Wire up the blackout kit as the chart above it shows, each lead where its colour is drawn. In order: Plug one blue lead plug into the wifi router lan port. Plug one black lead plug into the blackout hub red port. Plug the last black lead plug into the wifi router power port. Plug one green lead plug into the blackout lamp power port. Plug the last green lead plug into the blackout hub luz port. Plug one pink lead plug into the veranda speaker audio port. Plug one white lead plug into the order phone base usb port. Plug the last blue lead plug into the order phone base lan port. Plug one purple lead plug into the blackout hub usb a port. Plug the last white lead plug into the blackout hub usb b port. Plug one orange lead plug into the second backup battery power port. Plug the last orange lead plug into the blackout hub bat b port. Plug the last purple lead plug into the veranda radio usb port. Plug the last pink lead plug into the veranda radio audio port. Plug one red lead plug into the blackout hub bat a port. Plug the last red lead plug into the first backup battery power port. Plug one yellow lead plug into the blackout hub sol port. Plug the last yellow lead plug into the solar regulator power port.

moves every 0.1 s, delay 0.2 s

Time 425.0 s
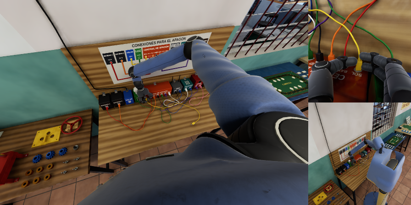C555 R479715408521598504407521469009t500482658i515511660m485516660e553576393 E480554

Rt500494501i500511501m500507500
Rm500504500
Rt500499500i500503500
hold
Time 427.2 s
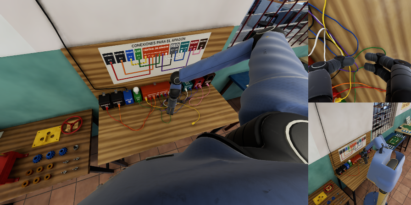C555 R544704370501600504493504400024t500476658i515522660m485523661e634559366 E480554

R557500472498472500500e555497444
R557499473498472500500e555499438
R555505473498473500500e548502439
R551516474499475500500
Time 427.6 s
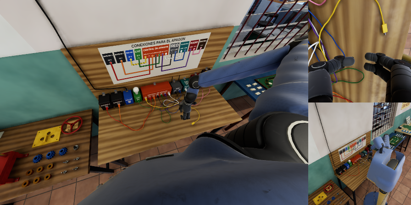C555 R565705360499600502530502404024t500476658i515522660m485523661e658559343 E480554

R541522481499480501500
R528523487499486501500e516509471
R515517493499492500500e509508485
R506507496
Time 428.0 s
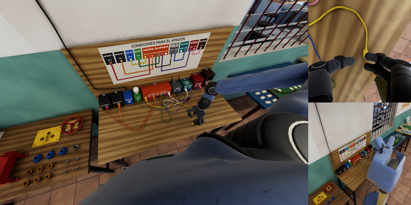C555 R585712351498600499559500420024t500476658i515522660m485523661e670561325 E480554

hold
hold
hold
hold
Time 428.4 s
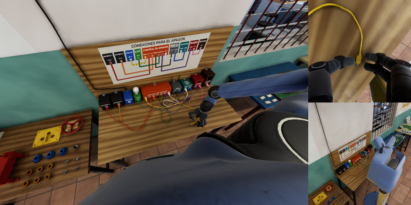C555 R588716350498600498563499422024t500476658i515522660m485523661e671562323 E480554

hold
R498498499
hold
hold
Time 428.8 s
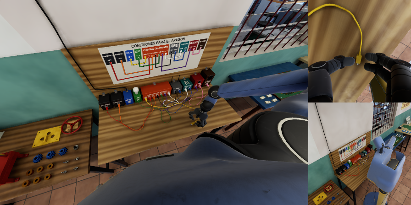C555 R588715350498600498563500422024t500476658i515522660m485523661e671562324 E480554

hold
R499505499
R499512499e499507502
R499515500e500510501
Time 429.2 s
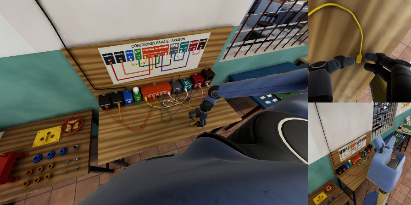C555 R588716350498600498563499422024t500476658i515522660m485523661e671563324 E480554

R500515498
R499513499
R499509499
R499504498
